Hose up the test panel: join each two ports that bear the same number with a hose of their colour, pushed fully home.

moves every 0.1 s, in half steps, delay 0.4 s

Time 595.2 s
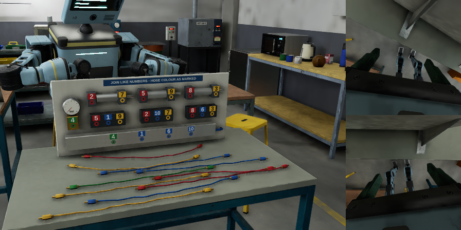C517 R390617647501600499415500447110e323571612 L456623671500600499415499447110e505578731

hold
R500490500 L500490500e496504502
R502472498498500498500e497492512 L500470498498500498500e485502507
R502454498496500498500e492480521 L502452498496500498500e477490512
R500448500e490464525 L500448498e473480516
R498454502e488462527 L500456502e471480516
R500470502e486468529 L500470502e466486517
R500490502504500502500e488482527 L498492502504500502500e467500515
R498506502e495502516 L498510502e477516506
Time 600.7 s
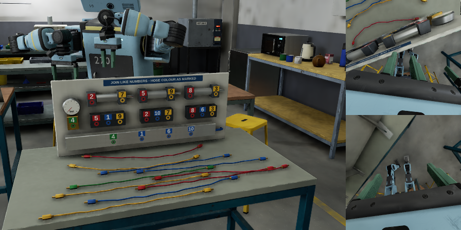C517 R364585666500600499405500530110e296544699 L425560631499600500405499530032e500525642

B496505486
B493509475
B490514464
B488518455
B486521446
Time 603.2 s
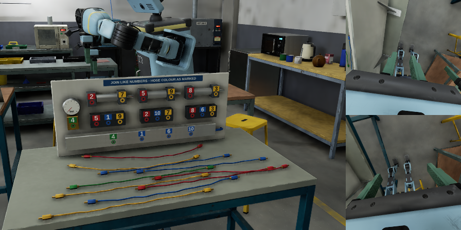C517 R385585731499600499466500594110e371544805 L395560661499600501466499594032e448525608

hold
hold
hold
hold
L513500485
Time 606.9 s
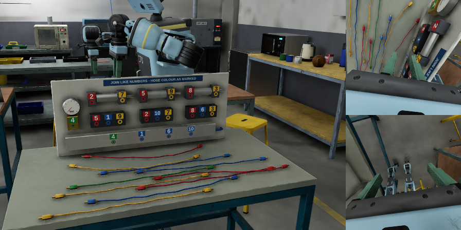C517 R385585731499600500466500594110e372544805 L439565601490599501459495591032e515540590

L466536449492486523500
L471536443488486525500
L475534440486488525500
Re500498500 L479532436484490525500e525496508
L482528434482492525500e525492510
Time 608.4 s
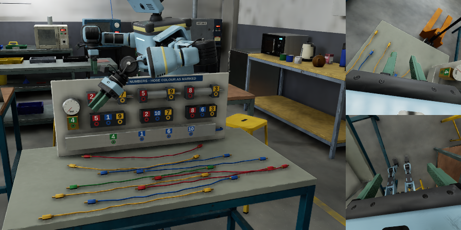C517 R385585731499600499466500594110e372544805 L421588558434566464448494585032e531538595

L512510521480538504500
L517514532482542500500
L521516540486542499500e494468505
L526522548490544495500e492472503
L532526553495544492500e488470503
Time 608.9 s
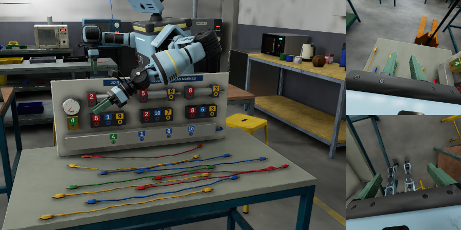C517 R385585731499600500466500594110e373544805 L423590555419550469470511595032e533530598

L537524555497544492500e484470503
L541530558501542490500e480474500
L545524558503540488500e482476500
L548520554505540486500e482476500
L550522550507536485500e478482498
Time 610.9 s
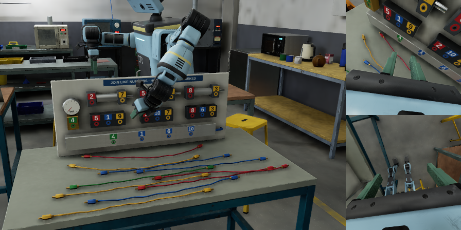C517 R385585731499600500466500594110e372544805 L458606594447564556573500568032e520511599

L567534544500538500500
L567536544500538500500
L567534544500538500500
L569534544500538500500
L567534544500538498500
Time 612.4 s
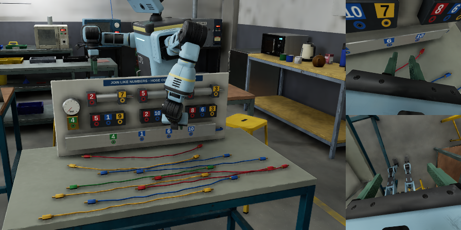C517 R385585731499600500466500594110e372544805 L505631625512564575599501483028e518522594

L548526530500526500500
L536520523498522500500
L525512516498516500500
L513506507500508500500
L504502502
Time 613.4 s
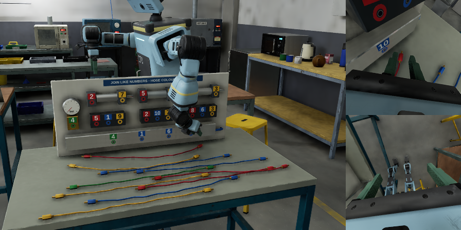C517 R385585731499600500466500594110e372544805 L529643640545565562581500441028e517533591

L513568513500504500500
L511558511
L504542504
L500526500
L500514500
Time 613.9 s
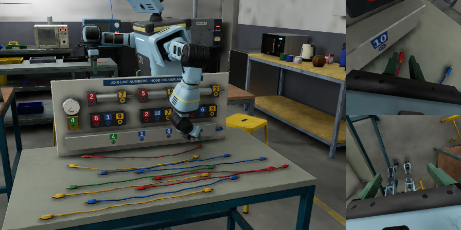C517 R385585731499600500466500594110e372544805 L530653642545564561580501440028e520541592

L500506500
hold
hold
L504502504
L507504509
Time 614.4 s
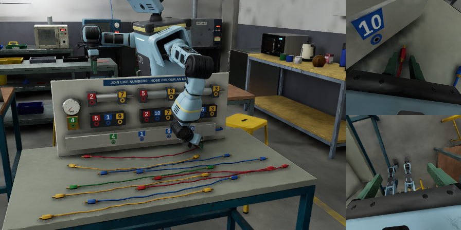C517 R385585731499600500466500594110e372544805 L531661643546564561579501439028e525553593

L507504509
L502504504
hold
hold
L500502500500500500472
hold
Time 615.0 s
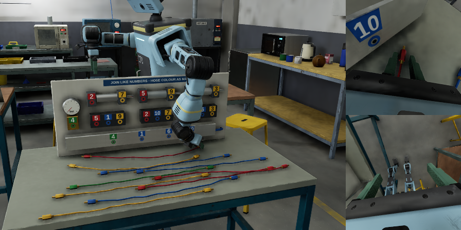C517 R385585731499600500466500594110e372544805 L532662644546565561579500439028e525554594

hold
hold
hold
hold
L501482490
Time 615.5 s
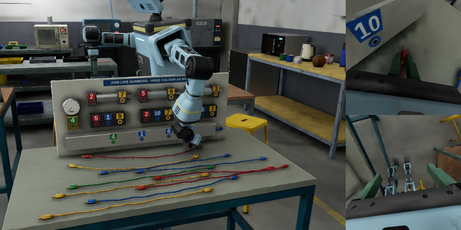C517 R385585731499600500466500594110e372544805 L532662644546564561579500439014e525554594

L502460480498498500500
L498434476500488500500
L494418473500478500500
L492418475500472500500
L492424481502466500500
L493430483502464500500
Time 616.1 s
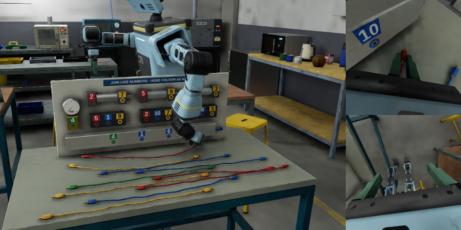C517 R385585731499600500466500594110e372544805 L533656642545565561580500441014e523549593

L493436485500464500500
L493438487500464498500
L491438489502464498500
L491438487502464500500
L493438485500466500500
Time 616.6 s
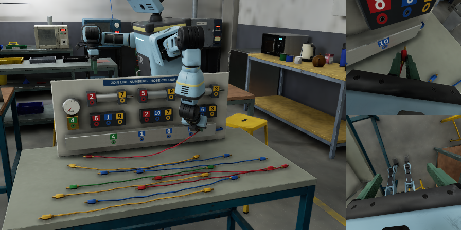C517 R385585731499600500466500594110e372544805 L531635636525565572594500467014e516524593

L493436487500466500500
L491438491500464500500
L491438493500464500500
L488440499500466500500
L485454517502474500500
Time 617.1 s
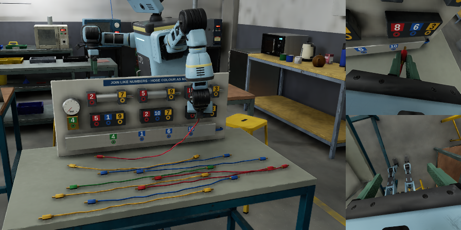C517 R385585731499600500466500594110e372544805 L529617632500565576600500500014e517508599

L483470535502482500500
L485486537500490500500
L487498531
L494502520
hold
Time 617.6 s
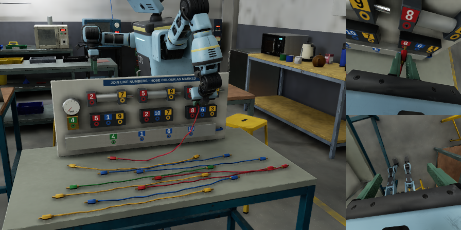C517 R385585731499600500466500594110e372544805 L525603633478565573596500529014e519495608

L500500500
hold
hold
L498484504502500500500
L495470508504500500500
L493478509504500500500
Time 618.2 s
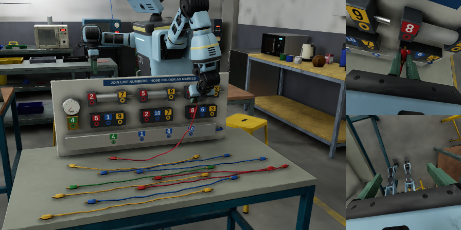C517 R385585731499600500466500594110e372544805 L523602639476565572595500532014e519492610

L495494508
L497500508
L497500510
L497500512
L495500514
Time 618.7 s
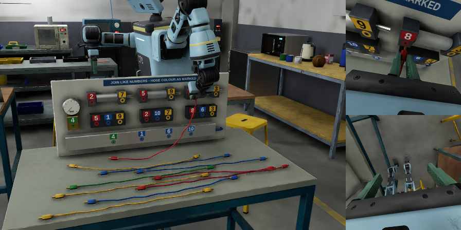C517 R385585731499600500466500594110e372544805 L522598640476563574595500532014e517489612

L495500514
L495500514502500502500
L497500512
hold
hold
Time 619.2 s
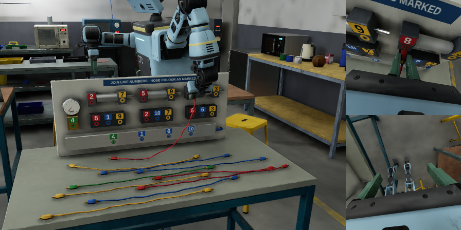C517 R385585731499600500466500594110e372544805 L521598643476563574595500532014e517489613

L494498522504500500500
L489498531508500503500
L489496535510500503500
L487496539512500503500
L486496543
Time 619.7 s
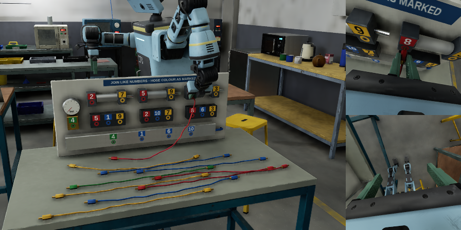C517 R385585731499600500466500594110e372544805 L521598644475563574595500532014e517488613

L486496543510500505500
hold
hold
L486496541
hold
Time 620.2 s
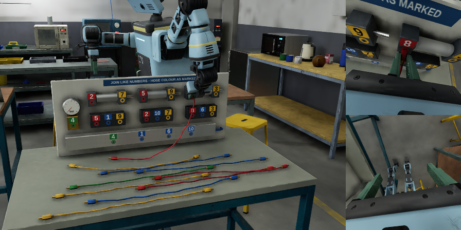C517 R386585730499600500466500594110e372544805 L520598645475561575595500532014e517489613

hold
L486496543
L484496545
hold
L486496543
L492496527506500501500
L497498510500500498500
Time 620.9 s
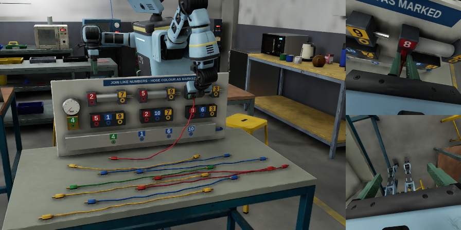C517 R386585730499600500466500594110e372544805 L520598645474561575595501532014e518489613

L500498502498500498500
L502500496498502500500
L502500496
hold
hold
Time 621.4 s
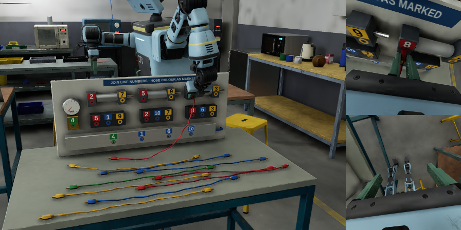C517 R385585731499600500466500594110e372544805 L520598645475563574595500532014e517488613

hold
L502500498500500500512
L502500500
hold
L500498498
L505486484
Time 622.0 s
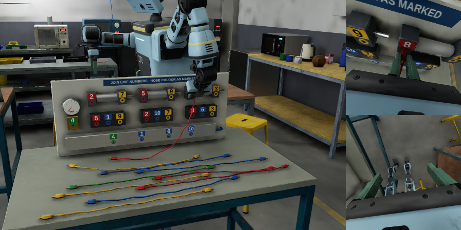C517 R385585731499600500466500594110e372544805 L520598645475563574595500531014e517488613

L505476466500498500500
L482488448500488500500
L453508440500476498500
L430530446500468498500
L417546459498464500500
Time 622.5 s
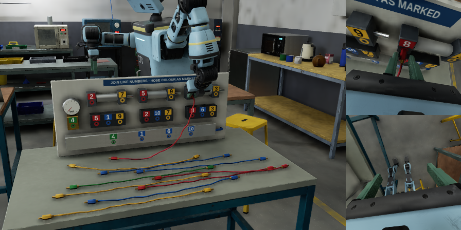C517 R385585731499600500466500594110e372544805 L521596644475563574595500531026e517487614

L413554466498462500500
L412556468498462500500
L412556468498462500500
L412556468498462500500
L410556468498464500500
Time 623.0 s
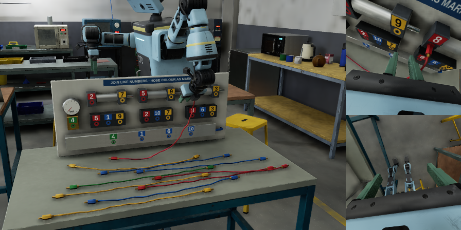C517 R385585731499600500466500594110e372544805 L507600630460563566586500552026e518491611

L412554468498464500503
L412554468498462500500
L412556468498462498500
L413556466498462498500
L415554467496464500500
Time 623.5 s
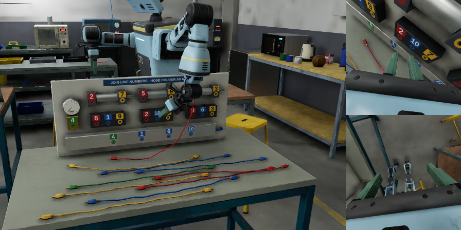C517 R385585731499600500466500594110e372544805 L483615621440563549562499578026e524504604

L426548472496468500500
L440540477498474500500
L446536479498476500500
L449532482498478500500
L453528484500480500500
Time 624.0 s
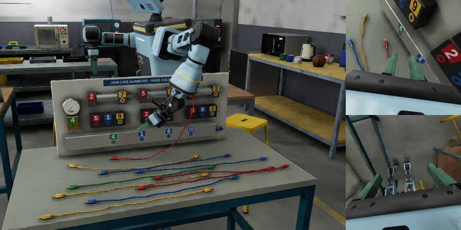C517 R385585731499600500466500594110e372544805 L459630612427564525532499595029e530524598

L457526482500482498500
L463524485498484498500
L475520488498486500500
L489510493500492500500
hold
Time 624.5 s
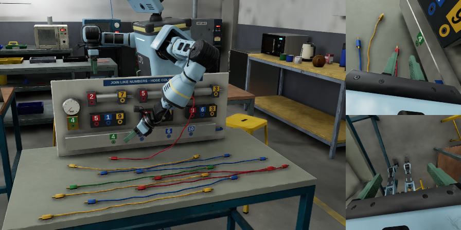C517 R385585731499600500466500594110e372544805 L443639607424564508510500599029e529541594

L500500500
hold
L498506500
L490518501500498500500
L484536503500496500500
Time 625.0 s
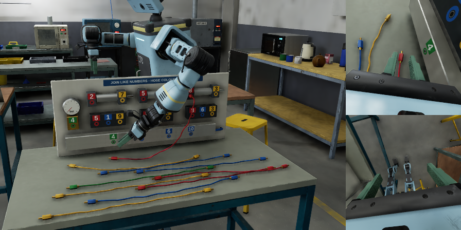C517 R385585731499600500466500594110e372544805 L437643604424565501501500600029e525547593

L476558502500496500500
L476568502500496500500
L484556501500496500500
L496540500
L500524500
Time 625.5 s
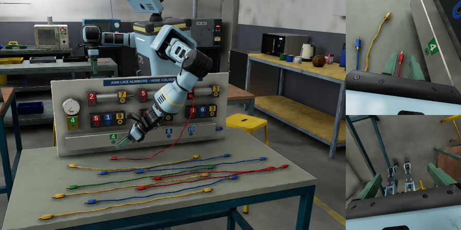C517 R385585731499600500466500594110e372544805 L435647605424565499499500600029e522551592

L502514500
hold
hold
hold
hold
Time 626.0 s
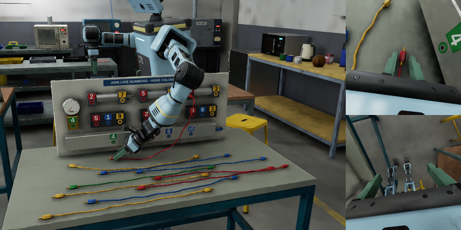C517 R385585731499600500466500594110e372544805 L432661605424565498497500600029e515562592

L500504500500500500471
hold
L500502498
hold
hold
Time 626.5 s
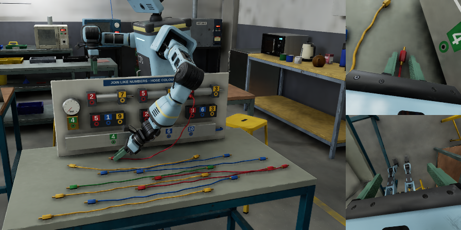C517 R385585731499600500466500594110e372544805 L432661605423564498497500600028e515562592

hold
L505482490
L515460485
L535446493500510500500
L556444503500520500500
L563454509500522500500
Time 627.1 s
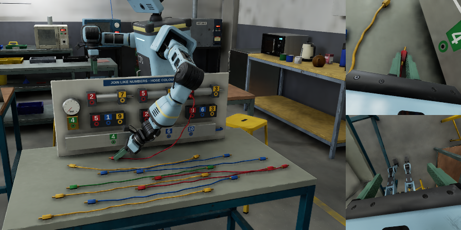C517 R385585731499600500466500594110e372544805 L432661605423564498497500600014e515562592

L561468513500522500500
L559478517500524500500
L567478520500526500500
L580474527502532500500
L590472532502536500500e501444506
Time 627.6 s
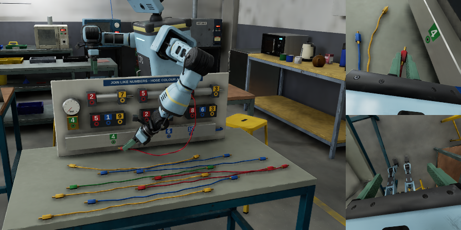C517 R385585731499600500466500594110e372544805 L444647604424564507510501600014e524547593

L594472532502538500500
L594472530502538500500
L594474528502538498500
L594474528500538500500
L594472530500538500500
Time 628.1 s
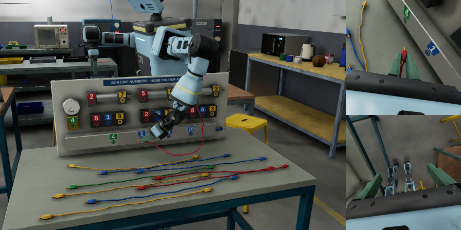C517 R385584731499600500466500594110e372544805 L466641611429564528537501593014e528533595

L594472530502538500500
L594472528502536500500
L592472528500536500500
L594472528500538500500
L594472530502538500500
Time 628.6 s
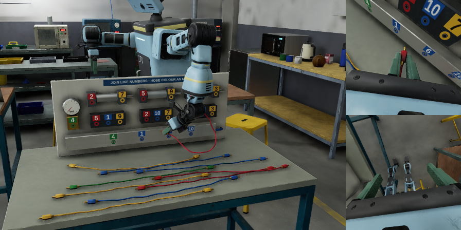C517 R385585731499600500466500594110e373544805 L492633619444565551568500574014e527522597

L591472534502536500500
L573476542502532500500
L546484554500524500500
L520494554500514500500
L500500544
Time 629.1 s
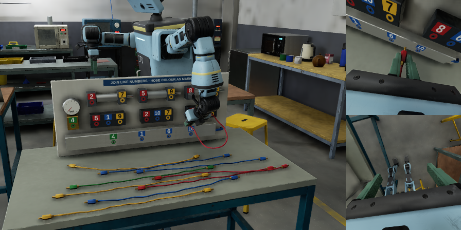C517 R385585731499600500466500594110e373544805 L518626627465565568589501546014e524515598

L493502530
hold
hold
hold
hold
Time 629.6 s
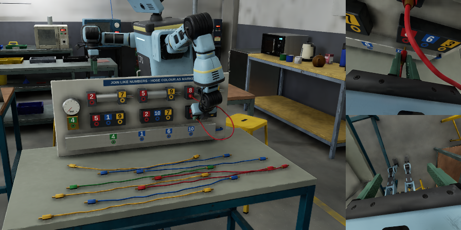C517 R385585731499600500466500594110e373544805 L526623640476564573595501531014e523513599

hold
hold
L497502508
L497502514502502500500
L497502514
